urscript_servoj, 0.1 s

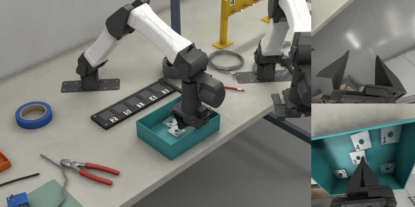R joints 46 40 73 68 90 4, 331 -16 22, -1 -1 -100, -67 75 0, 0. L joints 1 29 74 82 90 -2, 398 293 103, -7 0 -100, 6 100 0, 75. Camera 1532 -108 1003, -80 1 -60, 4 100 -3
servoj([0.7999, 0.7056, 1.2667, 1.1845, 1.5653, 0.0723]) # right
rq_move(255) # right
servoj([0.0250, 0.5008, 1.2835, 1.4263, 1.5690, -0.0399]) # left
rq_move(0) # left

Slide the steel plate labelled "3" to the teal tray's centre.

servoj([0.8030, 0.7091, 1.2607, 1.1892, 1.5652, 0.0764]) # right
